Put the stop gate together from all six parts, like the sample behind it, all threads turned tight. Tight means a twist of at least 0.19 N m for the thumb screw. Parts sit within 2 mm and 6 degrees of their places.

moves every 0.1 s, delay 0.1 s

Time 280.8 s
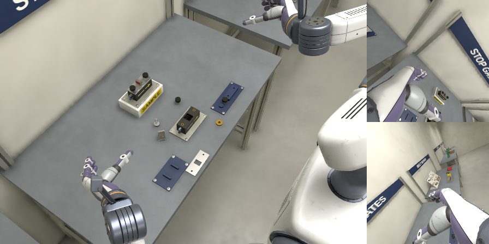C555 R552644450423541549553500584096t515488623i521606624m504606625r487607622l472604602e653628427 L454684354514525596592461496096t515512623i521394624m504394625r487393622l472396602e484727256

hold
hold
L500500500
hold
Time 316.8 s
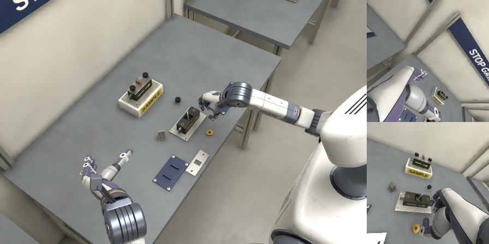C555 R522765448484598488440500580018t517524606i517569608m506543574r490540566l479539559e623744422 L454683354514525596592461496096t515512623i521394624m504394625r487393622l472396602e485725255

R482505513504469497500t501502500i501495500
R482505513505468497500t501502500i501495500
R482505513505468498500t500503500i500495500
R481505512505468499500t500504500i500495500
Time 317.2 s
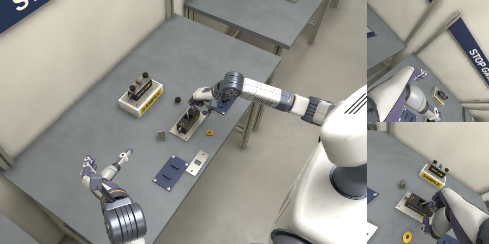C555 R515767453495599489413500549012t518527606i518563608m506543574r490540566l479539559e619736432 L454683354514525596592461496096t515512623i521394624m504394625r487393622l472396602e485725255

R482505513505468499500t500504500i500495500
R483506512505469500500t500504500i501496500
R484507512505471501500t500504500
R486509512504475501500t500504500
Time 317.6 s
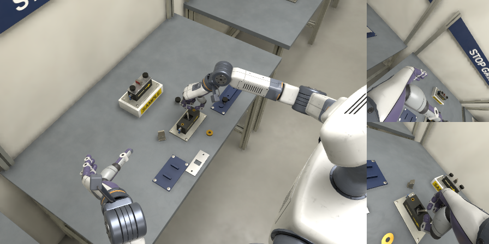C555 R508770459500600495400500506004t517531607i518558608m506543574r490540566l479539559e610730438 L454683354514525596592461496096t515512623i521394624m504394625r487393622l472396602e485725255

R490512513503484500500t500504500i500499500
R493517511502492500500t500503500
R496518509t500500499i500498499
R498518505t501504497i501494497m500500499r500500498l500500499
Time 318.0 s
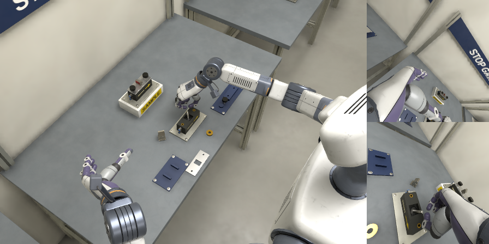C555 R503775464500600500402500480000t517536607i519556608m506543574r490540566l479539559e601728439 L454683354514525596592461496096t515512623i521394624m504394625r487393622l472396602e485725255

R500514503t500501499i500498499m500500501r500500499l500499500
R501510500t501505498i501496498m500500498r500501498l500500498
R500504498t500500502i499504502m500500501r500500501l500500501
R500502496
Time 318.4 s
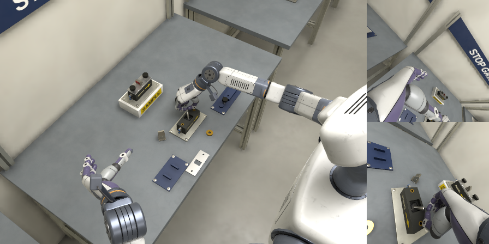C555 R503781465500600500402500480000t518538605i519553606m506543574r490540565l479539559e599730438 L454683354514525596592461496096t515512623i521394624m504394625r487393622l472396602e485725255

R501500494
R502500494
R502500494500499500500
R501500494
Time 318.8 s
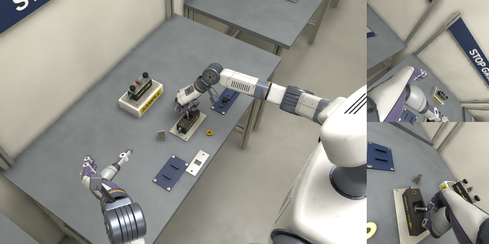C555 R503781463500600500402500480000t518538607i518557608m506543574r490540566l479539560e601730437 L454683354514525596592461496096t515512623i521394624m504394625r487393622l472396602e485725255

R501500494
R501500495
R501500495
R501500495
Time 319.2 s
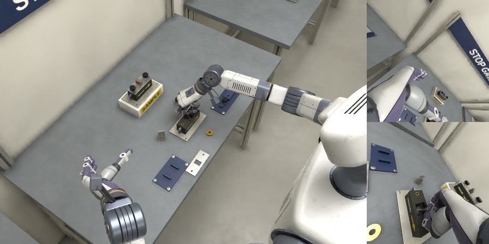C555 R504781461500600500402500479000t518538607i518557608m506543574r490540566l479539560e602731437 L454683354514525596592461496096t515512623i521394624m504394625r487393622l472396602e485725255

R501500496
R501500497
R501500497
hold
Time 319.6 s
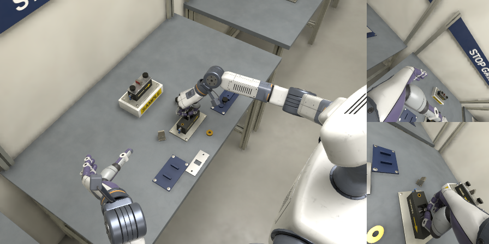C555 R504781459500600500402500479000t518538607i518557608m506543574r490540566l479539560e603731437 L454683354514525596592461496096t515512623i521394624m504394625r487393622l472396602e485725255

hold
R500500500
hold
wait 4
R499498502t499488500i499511500
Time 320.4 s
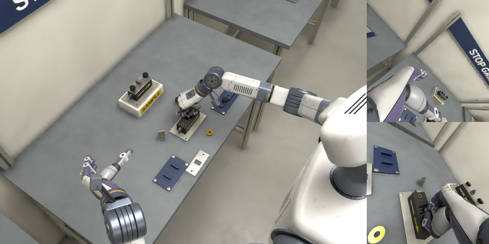C555 R504781459500600500402500479000t518538607i518557608m506543574r490540566l479539560e603732437 L454683354514525596592461496096t515512623i521394624m504394625r487393622l472396602e485725255

R499496503500501500500t499483500i498517499
R500490503500502500500t499487499
R504484501500503500500t499492501
R512483495500505500500t500497500
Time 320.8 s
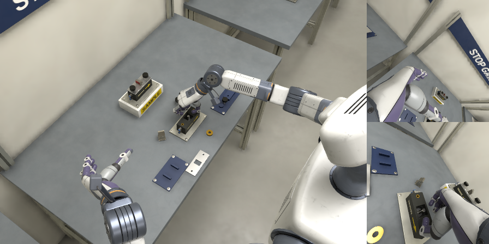C555 R504778460500600500402500481020t517523606i517572607m506543574r490540566l479539560e603731437 L454683354514525596592461496096t515512623i521394624m504394625r487393622l472396602e485725255

R522488487500507500500t500498500
R531494481500508500500
R535499477500508500500
R535504476499508500500
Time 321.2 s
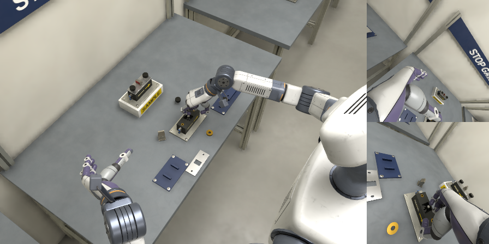C555 R514774454500600501400500491023t517521607i517573607m506543574r490540566l479539560e615731438 L454683354514525596592461496096t515512623i521394624m504394625r487393622l472396602e485725255

R532510478499508500500
R524520484500507500500
R515528490500506500500
R507526496500504500500
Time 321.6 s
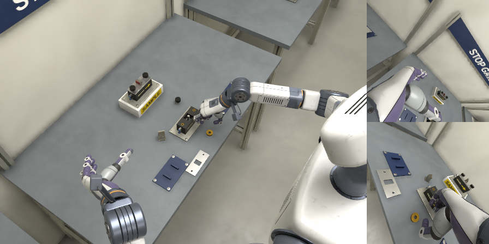C555 R526780446500600500400500502023t517521607i517573607m506543574r490540566l479539560e631731434 L454683354514525596592461496096t515512623i521394624m504394625r487393622l472396602e485725255

R502518499500502499500
R500509500500501499500
hold
hold
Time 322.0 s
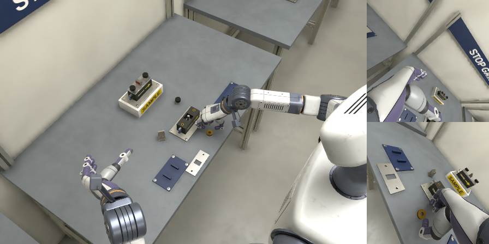C555 R527786445500600500400500505023t517521607i517573607m506543574r490540566l479539560e632733432 L454683354514525596592461496096t515512623i521394624m504394625r487393622l472396602e485725255

hold
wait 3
R500504500
R500509500
R500514499
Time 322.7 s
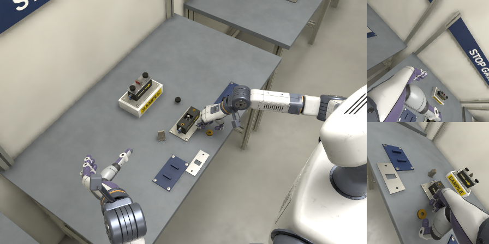C555 R527787445500600500400500505023t517521607i517573607m506543574r490540566l479539560e632734431 L454683354514525596592461496096t515512623i521394624m504394625r487393622l472396602e485725255

R501517499
R501515500
R500511500
R500508500
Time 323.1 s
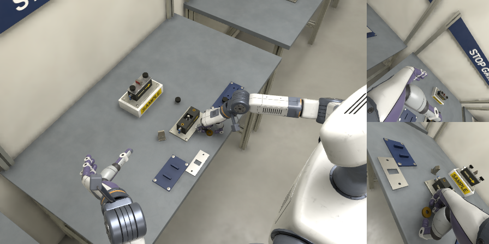C555 R527793445500600500400500505023t517521607i517573607m506543574r490540566l479539560e631735430 L454683354514525596592461496096t515512623i521394624m504394625r487393622l472396602e485725255

R500506500
hold
Ri500500501
R500503500500500500500
hold
R501503500
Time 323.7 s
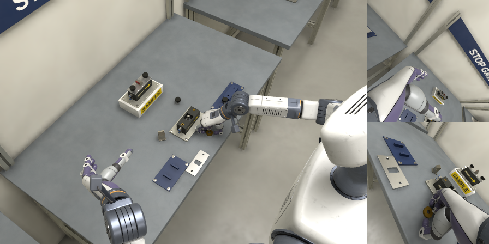C555 R527795445500600500400499505022t517521606i517573607m506543574r490540566l479539560e631736429 L454683354514525596592461496096t515512623i521394624m504394625r487393622l472396602e485725255

Rt500505500i500496501
hold
Ri500496501
Ri500496500
Rt500502500i500496500
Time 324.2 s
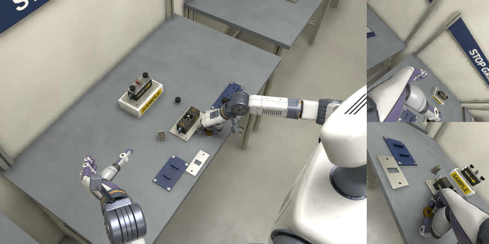C555 R527795445499600500400499505016t517525606i517569607m506543574r490540566l479539560e631736429 L454683354514525596592461496096t515512623i521394624m504394625r487393622l472396602e485725255

Rt500497501i500496501
Ri500496501
Rt501500500i500499500l500500499
Rt500504499i500498499m500500497r500500497l500500497
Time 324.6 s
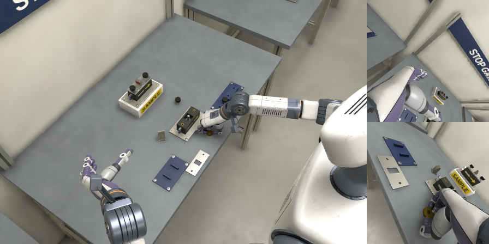C555 R527794445499600500400499505015t517524606i518564607m506543574r490540566l479539560e631736429 L454683354514525596592461496096t515512623i521394624m504394625r487393622l472396602e485725255

Rl501500497
R501501500t500504499i500497499m500500497r500500497
R501499501m500500497r500500497l501501498
R501493501500501500500i501495499m500500497r500500497l500500498
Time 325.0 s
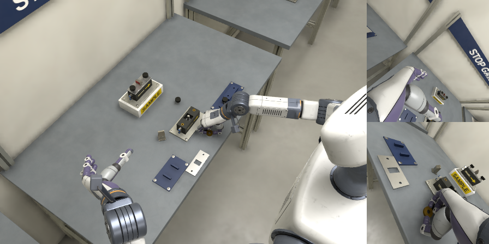C555 R527795445500600500400500505012t517527606i518565607m506543571r490540563l479539557e631736429 L454683354514525596592461496096t515512623i521394624m504394625r487393622l472396602e485725255

R500485501500503500500
R496475502500507500500m500500497r500500497l500500498
R490466504500513500500e492504498
R479464510500518500500t500502499i500496499m500500497r500501498l500501498
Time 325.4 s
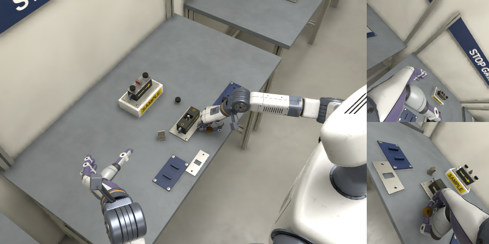C555 R526787446500600500401500512012t517527606i518565607m507543567r490540560l479540554e632735430 L454683354514525596592461496096t515512623i521394624m504394625r487393622l472396602e485725255

R467470517500521500500
R460480521500522500500m500501498r500501499l500501498
R460489521500522500500
R468498516500518499500i501495498m500501498r499501499l500501499
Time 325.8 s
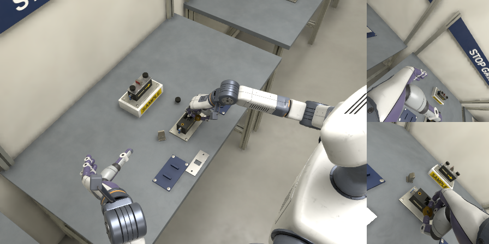C555 R513776453499600500409500542012t517528607i517565608m507544565r490541558l478541552e618740428 L454683354514525596592461496096t515512623i521394624m504394625r487393622l472396602e485725255

R480504510500511499500
R491506505501505500500
R498504502i501496498r500501499
hold
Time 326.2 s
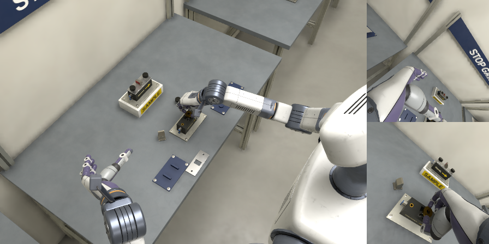C555 R505777457500600500416500554012t517528607i518565608m507545563r490542557l478542551e606742426 L454683354514525596592461496096t515512623i521394624m504394625r487393622l472396602e485725255

R500501500500500500500
hold
hold
hold
hold
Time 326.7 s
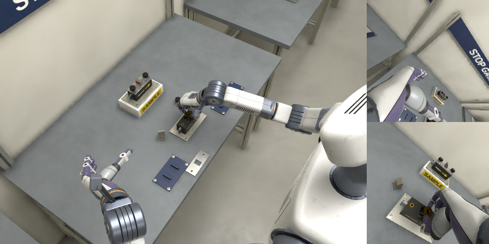C555 R505777457500600500416500554012t517528607i518565607m507545563r490542557l478542551e606742426 L454683354514525596592461496096t515512623i521394624m504394625r487393622l472396602e485725255

R500501500500500498500
R500502500499500496500
R499502500
R499502500
R500503500
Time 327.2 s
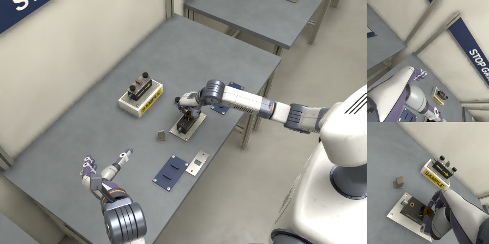C555 R505778457503600499416503554012t517528607i518565607m507545563r490542557l478542551e604741426 L454683354514525596592461496096t515512623i521394624m504394625r487393622l472396602e485725255

R501504500
R501505500
R500505500
R499504500
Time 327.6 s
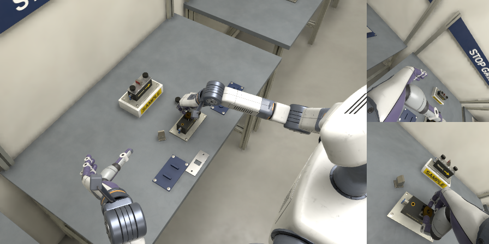C555 R505780457504600499416503554012t517528607i518565607m507545563r490542557l478542551e604742426 L454683354514525596592461496096t515512623i521394624m504394625r487393622l472396602e485725255

R500503500
hold
hold
R500500500
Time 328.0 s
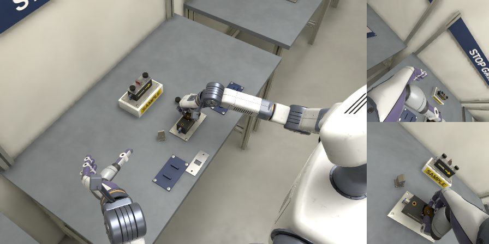C555 R505781457503600499416503554012t517528607i518565607m507545563r490542557l478542551e605742425 L454683354514525596592461496096t515512623i521394624m504394625r487393622l472396602e485725255

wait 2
Rt500501499i500498499
Rt500501500i500499500
Rt500498500i500502500
Rt500495501i500504500
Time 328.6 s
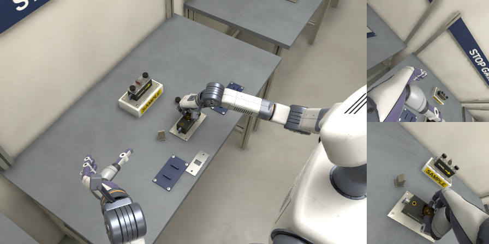C555 R505781457503600499416503554012t517528607i518565608m507545563r490542557l478542551e605742425 L454683354514525596592461496096t515512623i521394624m504394625r487393622l472396602e485725255

Rt499494500i499505500
Rt499497500i499504500m500499504r500499502l500499502
Rt500499499m500500506r500499504l500499503
Ri500501500m500500506
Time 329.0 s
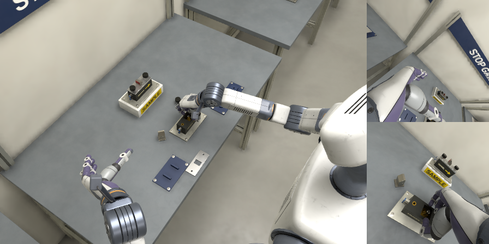C555 R505781457503600499416503554020t516522607i517570608m507544565r490542558l478541552e605742425 L454683354514525596592461496096t515512623i521394624m504394625r487393622l472396602e485725255

R500498500m500500506r500497504l501498504
R500494500m500499505r500499505
R500489500l501499503
R500484500m500500502r500501503
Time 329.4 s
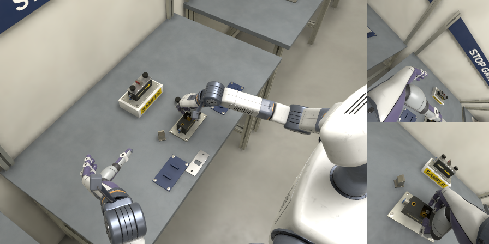C555 R505779456503600499416503554020t517522606i517571608m507543573r490539564l479539557e604742425 L454683354514525596592461496096t515512623i521394624m504394625r487393622l472396602e485725255

R500484500l500500502
R500487500
R500492500
hold
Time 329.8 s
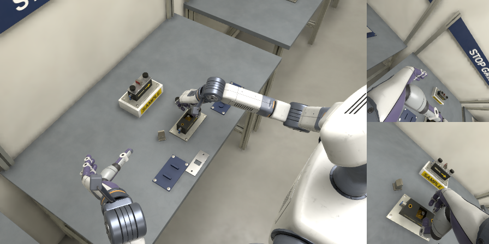C555 R505773457503600499416503554020t517522606i517571608m507544574r490540566l478539559e604741427 L454683354514525596592461496096t515512623i521394624m504394625r487393622l472396602e485725255

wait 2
Rt500500501i500502502m500500501
Rt501495509i500508511m499501512
Rt501483517i501521517m498513534
Rt501473516i504529513m499544547
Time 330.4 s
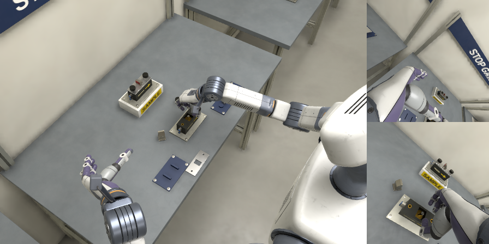C555 R505773457503600499416503554026t517519612i517577616m506543582r490540566l478539559e604740427 L454683354514525596592461496096t515512623i521394624m504394625r487393622l472396602e485725255

Rt501472507i505521505m501557536
Rt498483500i506509500m502547515
Rt497492498i504504499m501525501
hold
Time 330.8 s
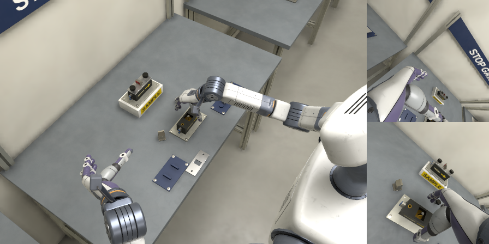C555 R505773457503600499416503554096t517490624i523603625m506601626r490540566l478539559e604740427 L454683354514525596592461496096t515512623i521394624m504394625r487393622l472396602e485725255

Rm500503500
Ri500501500
Rt500506501i500496501m500495500
R495500497500503500500t500517501i500484501m500488500
R490500494500507500500t500516501i500486501m500488500
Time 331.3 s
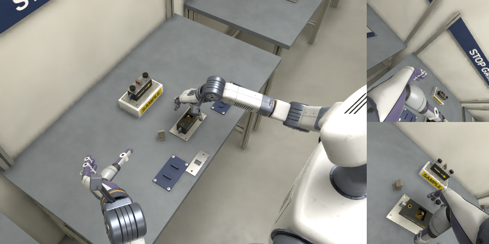C555 R505773457503600499416503555096t515492624i524602625m506603625r490540566l478539559e604741427 L454683354514525596592461496096t515512623i521394624m504394625r487393622l472396602e485725255

R481500488500513500500t500513500i500489499m500488500
R474500483500518501500t499514500i500489500m500488500
R470500480501521501500t499515500i500488500m500488500
R469500480501522501500t500514500i500487500m500488500
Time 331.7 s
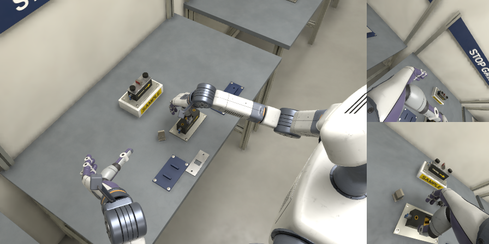C555 R496773451502600498429503571059t515512624i524584625m506587625r490540566l478539559e595743422 L454683354514525596592461496096t515512623i521394624m504394625r487393622l472396602e485725255

R469501480501523500500t500509500i500488500m500488500e458499478
R470502480501524500500t500502500i500495500m500489500e459492485
R472504482501524501500t500501500i500496500m500495500e461490486
R475507484501521501500m500499500
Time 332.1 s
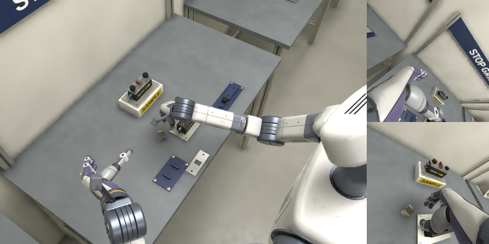C555 R484773443501600499457501590035t515522624i524572625m506572625r490540566l478539559e578743414 L454683354514525596592461496096t515512623i521394624m504394625r487393622l472396602e485725255

R483510489501515500500t501511498i499493499m500496499r500500499l501500499
R491510494501508500500t500502500i500498500m500498500r500500501l501500500
R497507498500504500500t501511498i499495499m500493499r500500498l500500499
R499503499t500496501i500503501m500501501r500500501l500500501
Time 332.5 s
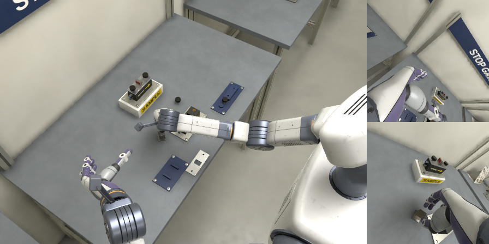C555 R477777439500600500475500597026t515527624i523568625m506569625r490540566l479539559e567740407 L454683354514525596592461496096t515512623i521394624m504394625r487393622l472396602e485725255

hold
Rr500500501
Ri500501500m500501500
hold
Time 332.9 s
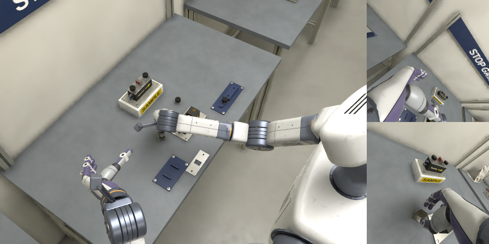C555 R477778439500600500476500597031t515524624i523570626m506570626r490540566l479539560e566740407 L454683354514525596592461496096t515512623i521394624m504394625r487393622l472396602e485725255

hold
R501505501
R500510501
R500515500501500500500
R500517499
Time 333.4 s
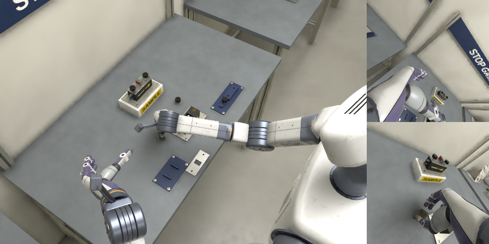C555 R477780439500600500476500597031t515524624i523570626m506570625r490540566l479539560e567740407 L454683354514525596592461496096t515512623i521394624m504394625r487393622l472396602e485725255

R500514500
R500509500
R500504500
hold
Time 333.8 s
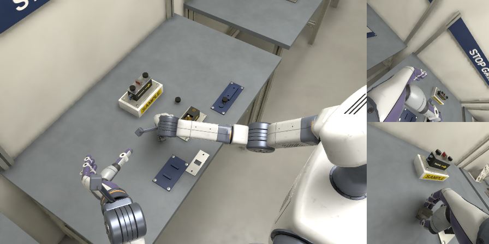C555 R477785439500600500476500597031t515524624i523570626m506570625r490540566l479539560e567741405 L454683354514525596592461496096t515512623i521394624m504394625r487393622l472396602e485725255

hold
Rt500505500i500494500m500495500
hold
Rt500505500i500494500m500495500
Rt500505500i500494500m500495500
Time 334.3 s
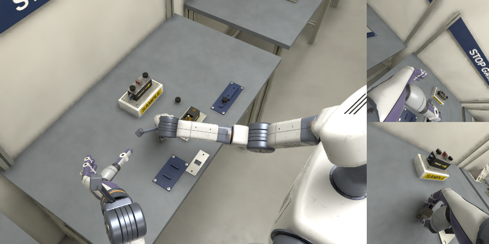C555 R477785439500600500476500597024t515527624i523566626m506566625r490540566l479539560e567741405 L454683354514525596592461496096t515512623i521394624m504394625r487393622l472396602e485725255

Ri500494500m500495500
Rt500504500i500494500m500495500
Rt499500500i500499499
Rt500508498i499495498m500497498r500500499l500500499
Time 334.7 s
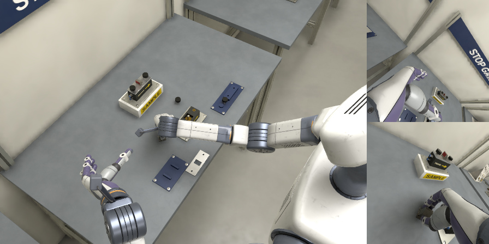C555 R477785439500600501476500597015t515530625i524561626m506561626r490540566l479539560e567741405 L454683354514525596592461496096t515512623i521394624m504394625r487393622l472396602e485725255

Rt501515495i499493497m500495497r500500497l500500498
Rt502520493i499490497m500492496l501500497
R500499500500499500500r500500497
R500496500i498490497r500500497l501501497
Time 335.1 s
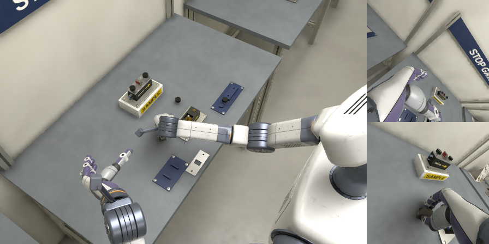C555 R477786439500600500476500597013t515532624i524560625m506561625r490540564l479539558e567741405 L454683354514525596592461496096t515512623i521394624m504394625r487393622l472396602e485725255

R500492500500498500500m499491496r500500497
R500485500500492500500r500500497l500500498
R500479500500484500500i498489496r500500497l500500498
R502476501500475500500
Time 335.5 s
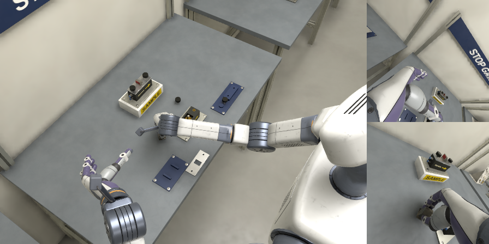C555 R477782439500600500470500596013t515532624i524560626m506561625r490540560l479540555e568741407 L454683354514525596592461496096t515512623i521394624m504394625r487393622l472396602e485725255

R504476503500470501500e523498526
R508479506500468501500r500501498l500501498e527496530
R511483508499468500500
R513488508499467500500
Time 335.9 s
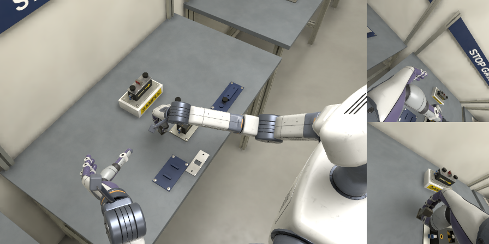C555 R479773440500600501436499577013t515532624i524560626m506561625r490540558l479540553e577741416 L454683354514525596592461496096t515512623i521394624m504394625r487393622l472396602e485725255

R513490509499467500500t503518494r499501499l500501499
R514493509500467500500
R515493510500467501500
R517494511499468501500r500502499
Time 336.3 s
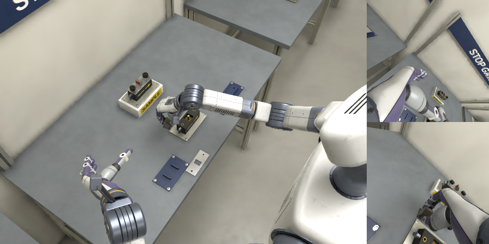C555 R485769443501600501408500538013t515532624i524560626m506560625r490541557l478541551e588737427 L454683354514525596592461496096t515512623i521394624m504394625r487393622l472396602e485725255

R518494512499468500500
R519495513499467500500
R518495513499467500500
R517496512499468500500
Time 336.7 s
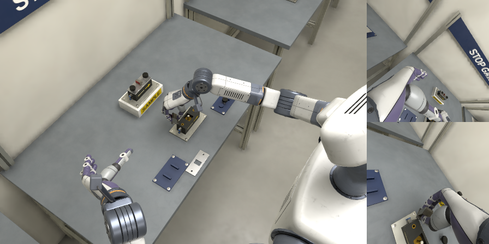C555 R492767448500600501400500492013t516532624i524560626m506560625r490543556l478541551e595731436 L454683354514525596592461496096t515512623i521394624m504394625r487393622l472396602e485725255

R516496511499468500500
R515497510500468500500
R514498509500468500500
R515501509500469500500
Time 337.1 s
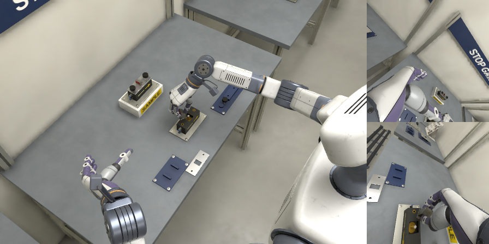C555 R499766452500600500415500448013t516532624i524560626m506560625r490543556l478541551e594725440 L454683354514525596592461496096t515512623i521394624m504394625r487393622l472396602e485725255

R515504509500472500500
R511507507500479500500
R505508503500487500500
R502505500500494499500
